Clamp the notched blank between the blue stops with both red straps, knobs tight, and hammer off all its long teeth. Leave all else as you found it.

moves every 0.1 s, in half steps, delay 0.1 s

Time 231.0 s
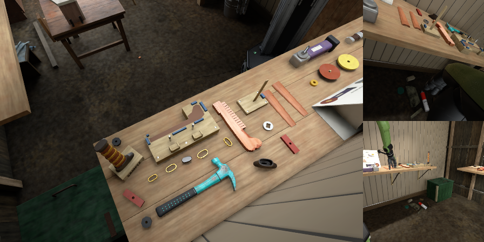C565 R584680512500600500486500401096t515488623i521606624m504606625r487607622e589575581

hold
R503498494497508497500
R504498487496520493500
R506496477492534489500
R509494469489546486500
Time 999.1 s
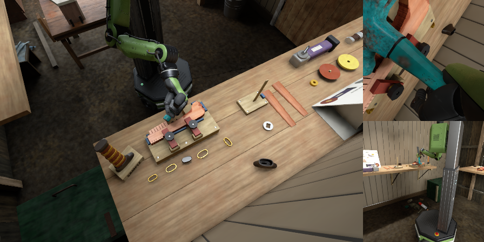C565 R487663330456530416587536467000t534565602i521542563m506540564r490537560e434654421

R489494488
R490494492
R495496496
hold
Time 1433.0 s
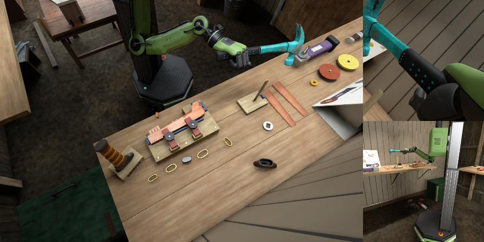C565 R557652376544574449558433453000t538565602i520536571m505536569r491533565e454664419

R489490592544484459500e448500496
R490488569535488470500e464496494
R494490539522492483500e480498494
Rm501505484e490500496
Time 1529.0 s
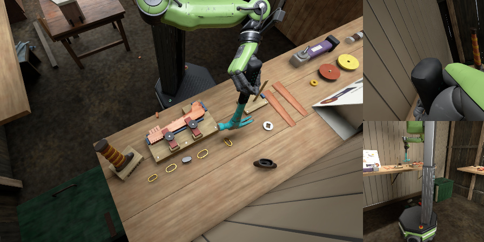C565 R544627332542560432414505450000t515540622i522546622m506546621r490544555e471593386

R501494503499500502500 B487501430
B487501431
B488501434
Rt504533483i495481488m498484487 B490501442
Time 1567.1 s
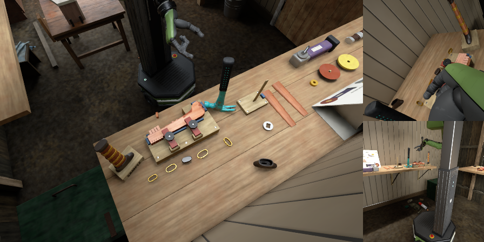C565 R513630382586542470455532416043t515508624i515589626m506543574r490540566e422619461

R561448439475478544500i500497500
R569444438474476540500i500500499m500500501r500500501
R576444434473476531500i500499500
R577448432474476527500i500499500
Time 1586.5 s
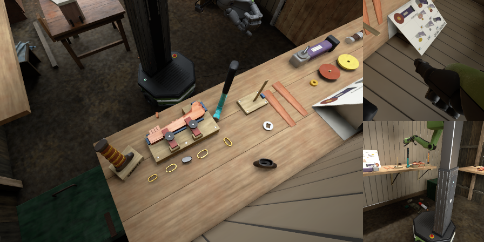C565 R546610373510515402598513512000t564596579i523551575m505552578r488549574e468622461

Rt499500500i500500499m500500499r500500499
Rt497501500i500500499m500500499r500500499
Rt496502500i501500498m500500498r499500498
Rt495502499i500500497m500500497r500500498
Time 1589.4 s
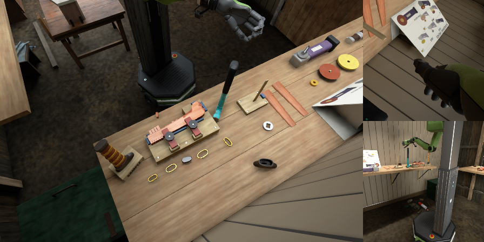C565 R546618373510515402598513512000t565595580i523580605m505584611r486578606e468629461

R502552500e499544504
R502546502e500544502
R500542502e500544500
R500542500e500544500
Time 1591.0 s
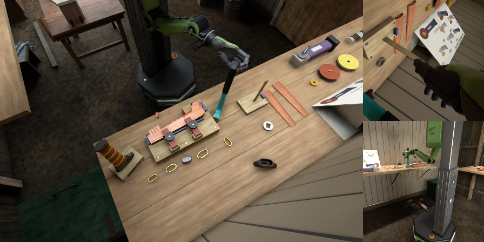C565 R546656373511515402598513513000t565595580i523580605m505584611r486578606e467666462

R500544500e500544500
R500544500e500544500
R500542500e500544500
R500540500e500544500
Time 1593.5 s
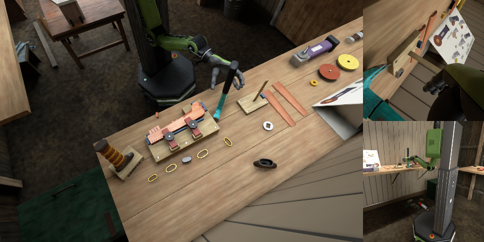C565 R546677370509515402599513511096t515488623i521601626m504606625r487607621e467687459

R485526440496506497500
R487522444498506498500
R487514455498504498500
R489510463499504496500
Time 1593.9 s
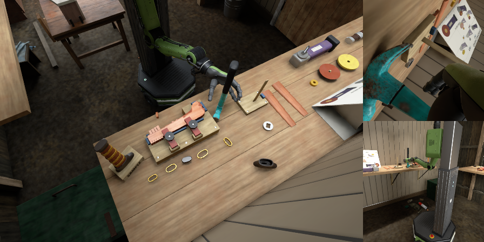C565 R543681359506513401599511507096t515488623i521601626m504606625r487607621e466685454

R489510465499504496500
R491508465499504496500
R490508467
R494504478498502498500
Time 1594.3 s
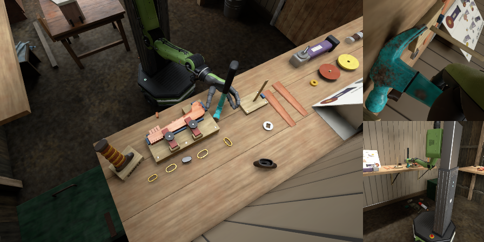C565 R541682352504512401600508505096t515488623i521601626m504606625r487607621e465682450

R498502491
hold
hold
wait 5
R501500496
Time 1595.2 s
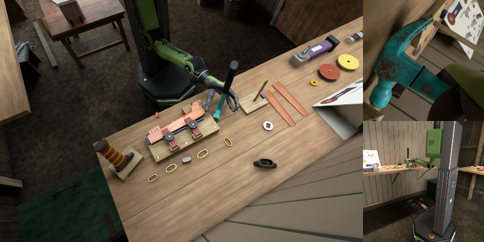C565 R540683350503511401600508504096t515488623i521601626m504606625r487607621e465681448

R500502492500500498500
R500500490
R500500492
R499500494500500500500
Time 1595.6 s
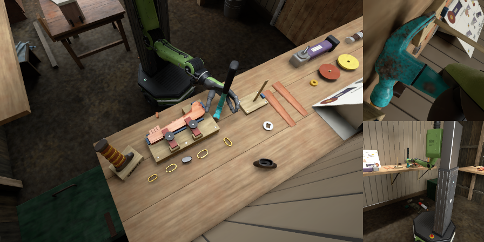C565 R540683348503511401600506503096t515488623i521601626m504606625r487607621e466681448

Ri500505498
hold
Rt500509502i500499500m500495501r500495500
Rt500517501i500491500m500487500r500487500
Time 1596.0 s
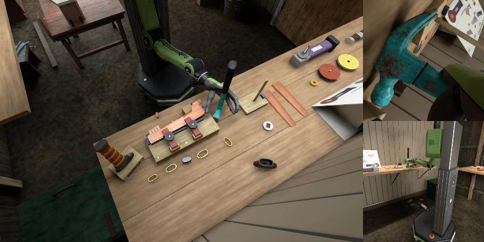C565 R540683348502512401600507503096t515490623i521600626m504605625r487605621e466681447

Rt500515501r500488500
Rt500511500i500493499m500489500r500488500
Rt500512500i500492499m500488500r500488500
Rt500513500i500490500m500488500r500488500
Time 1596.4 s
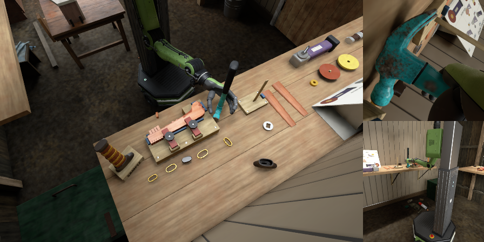C565 R540683348502511401600507503066t515508625i521589626m504589625r487588621e466681447

Rt500511500i500489500m500488500r500488500
Rt500503500i500489500m500494500r500495500
Rt500502500i500495500m500495500r500495500
Rt500498500i500500499m500499500r500495500
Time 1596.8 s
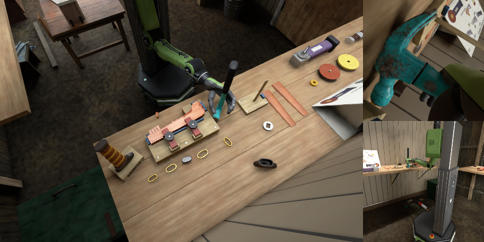C565 R540683348502511401600507503045t515517625i521576626m504578625r487578622e466681447

Rt501511498i500494499m500496499r500497500
Rt502525494i500486497m500492498
Rt500504499i500498500m500499500r500497500
Rt499491502m500501501r501500500
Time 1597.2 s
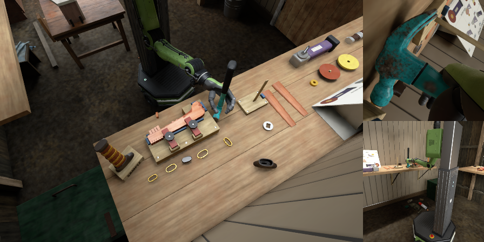C565 R540683348502511401600507503021t516533621i521568624m504572624r487574622e466681447

Rr500501500
hold
Rt500504500i500497500m500496500r500496500
Rt500507500m500495500r500495500
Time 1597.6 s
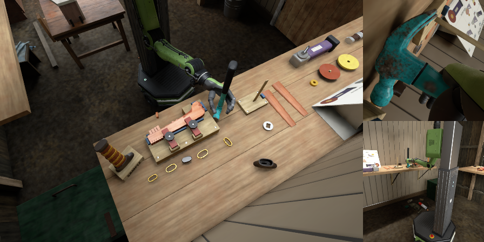C565 R540683348502511401600507503037t515521625i521573625m504573625r488574622e466681447

Ri500496501m500495500r500495500
Rt500505500i500497501m500495500r500495500
Rt500505500i500496500m500495500r500495500
Ri500493500m500495500r500495500
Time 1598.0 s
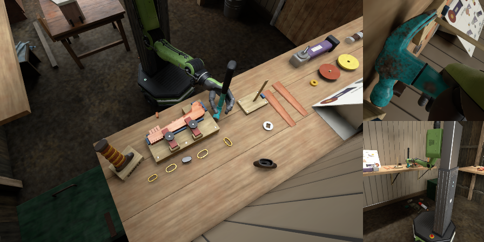C565 R540683348502511401600507503025t515528625i521569626m504567625r488568622e466681447

Rt500504500i500494500m500495500r500495500
Rt500505500i500499500m500495500r500495500
Rm500495500r500495500
Rt500505500m500495500r500495500
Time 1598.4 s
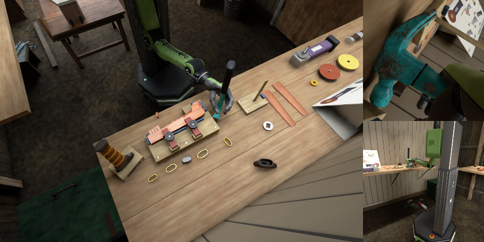C565 R540683348502512401600507503013t515534625i521565626m504560625r488561622e466681447

Rt500505500m500495500r500495500
Rt500505500m500495500r500495500
Rt500505500m500495500r500495500
Rt500501500i500498500m500499500r500498500
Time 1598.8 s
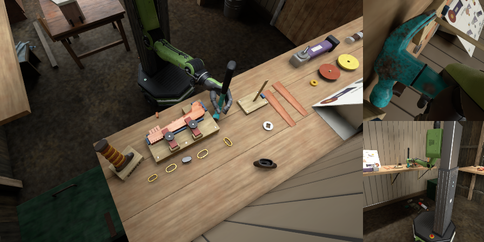C565 R540683348502511401600507503006t515539625i521565626m504554626r488555622e466681447

Rt501512495i500491498m500496498r500498500
Rt503526487i500482494m500492496
Rt505537477i499476490m501488494
Rt504530481i499480491r500499500
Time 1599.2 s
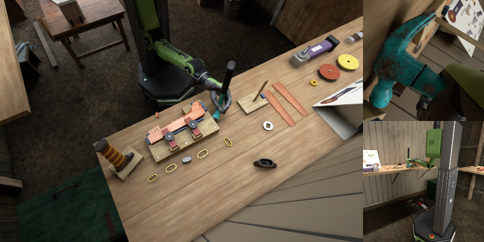C565 R540683348502511401600507503000t516552620i521558624m504548623r488552622e466681447

Rt503520488i499485494m500495497
Rt501514491i497488495m500496498
Rt500503498i496497500m500496496r500499499
Rt500480506i498516505m501491484r501491491
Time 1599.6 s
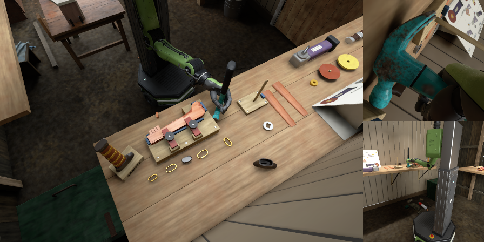C565 R540683348502512401600507503000t515557618i523557624m504547622r488552622e466681447

Rt496454509i496536503m501491467r503483472
Rt497438505i498538500m501498460r503488455
Rt496454500i496532494m500505470r501498460
Rt501474496i496516495m500506486
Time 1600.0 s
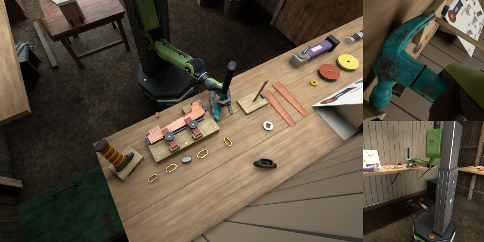C565 R540683348502511401600507503046t513506626i520595627m506540583r491535582e466681447

Rt502487497r499502492
Rr500501497
Rm501501498r500501496
Rr500502496
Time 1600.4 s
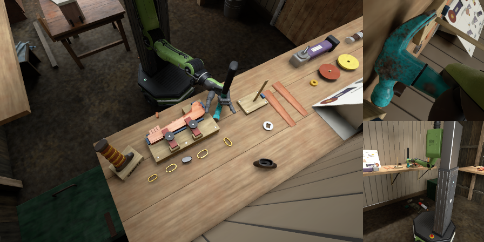C565 R540683348502512401600507503070t515487622i516602625m506543575r490539567e466681447

Rr500502496
Rt500501501i499504499m500502499r500502496
Rt500501501r499502497
hold
hold
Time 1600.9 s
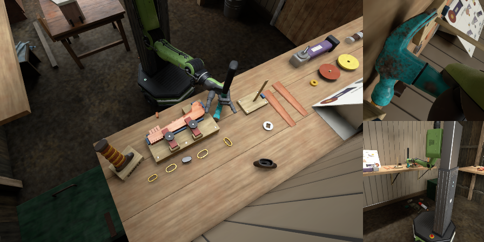C565 R540683348502512401600507503072t515487623i515605624m506543574r490540566e466681447

Rr500502498
hold
hold
hold
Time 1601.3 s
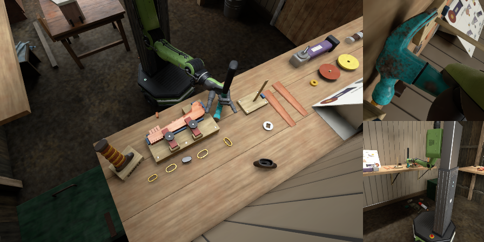C565 R540683348502511401600507503072t515488623i515606624m506544574r490540566e466681447

R500500500500500500500m500501500
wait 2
Rr500502499
hold
Rm500500501r500501499
hold
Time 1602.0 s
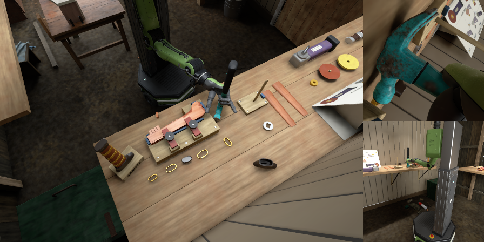C565 R540683348502511401600507503071t515488623i515606624m506544574r490541566e466681447

Rt500502501i500494502
Rt500510501i500484502r500500499
Rt500512501i500484501r500500499
Rt500512501i500489500r500500499
Ri500490499r500501500
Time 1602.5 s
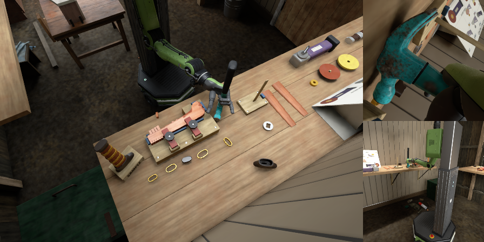C565 R540683348502512401600507503054t515498624i515589626m506544575r490540566e466681447

Ri500488500
Rt500503498i500489500
Rt500507499i500495500r500500499
Rt500510500i500497500
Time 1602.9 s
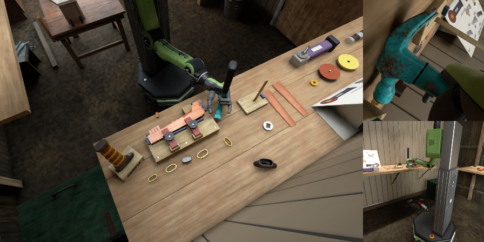C565 R540683348502512401600507503041t515504625i515577625m506544575r490540567e466681447

Rt500511500
Rt500501500i500497500m500500499
Rt501512498i502484497m500500498r500501498
Rt502527494i504470491m500500497r500500497
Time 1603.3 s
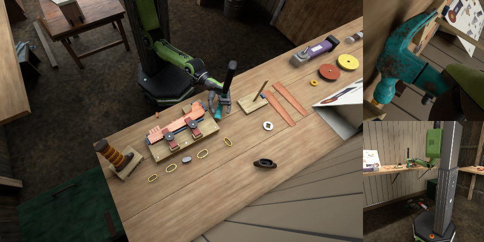C565 R540683348502512401600507503029t515515625i515574625m506543575r490540567e466681447

Rt503536489i505466485m500500497
Rt499493501i497517503m500501501r499501500
Ri495532508
Ri496535506m500501502
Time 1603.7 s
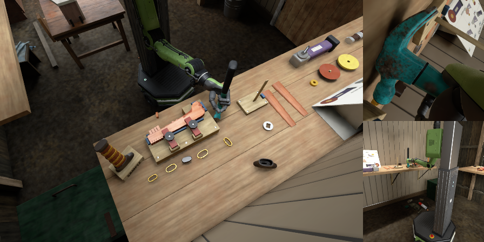C565 R540683347502512401600506503006t516531622i516561623m506543573r490539566e466680447

Ri499515501r500502500
Rt500505501i500498500r500501500
Rt500508501i501496500
Rt500506501i501496500r500500499
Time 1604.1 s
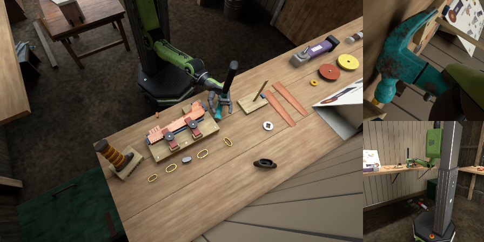C565 R540683347502511401600507503025t515522624i514580626m506544575r490540567e466681447

Rt500505500i501495500
Rt500505500i500495500
Rt500505500i500494500
Rt500504500i500494500
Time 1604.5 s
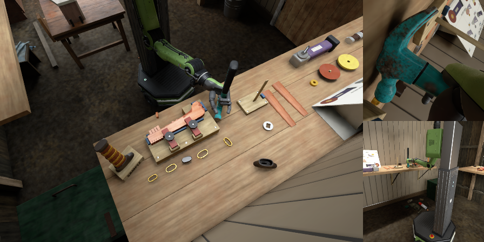C565 R540683348502511401600507503016t515528625i515576626m506543575r490540567e466681447

Rt500505500i500494500
Rt500505500i500494500
Rt500505500i500500499
Rt500505500i500501500
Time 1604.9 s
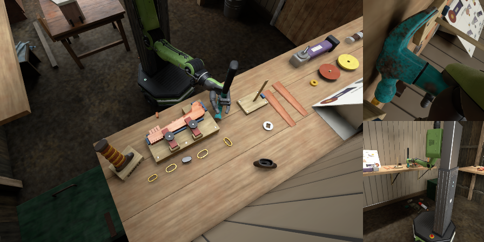C565 R540683348502511401600507503006t515535625i515568626m506543575r490540567e466681447

Rt500505500
Rt500506499
Rt501508497i501492498m500500499
Rt502520490i503477493m500500497r500500497
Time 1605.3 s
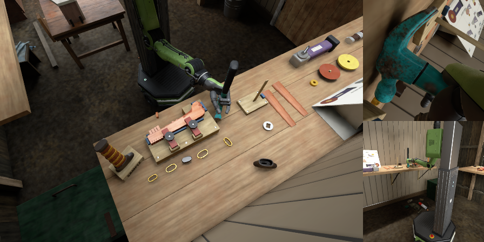C565 R540683348502511401600507503001t515541625i515570626m506544575r490540567e466681447

Rt504532481i505465484
Rt505530480i506469483m500500497r500500497
Rt503520487i503477489m500500497r500500497
Rt502513492i502484493m500500497r500500497
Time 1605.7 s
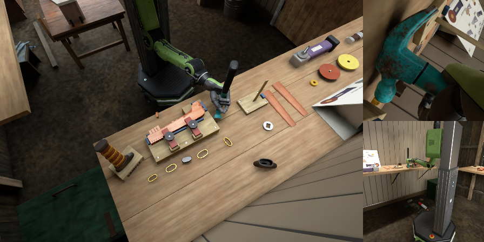C565 R540683347502512401600507503000t516552620i517559623m507543572r490539565e466681447

Rt501505497i501492497m500500497r500500497
Rt500497501i499500501m500500497r500500497
Rt499491502i498507502m500500497
Rt499492502m500500497r500500497
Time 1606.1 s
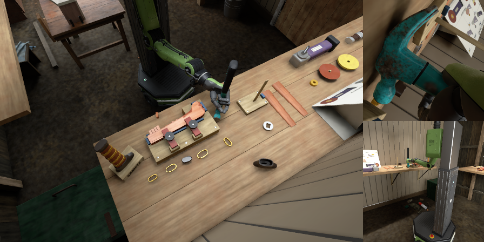C565 R540683348502512401600507503000t516549620i517561624m507542570r490538562e466681447

Rt500498501i499501500r500501498
Rt503518492i503481493m500501498
Rt505533481i506466483
Rt505532479i506468481m500501498r500501498
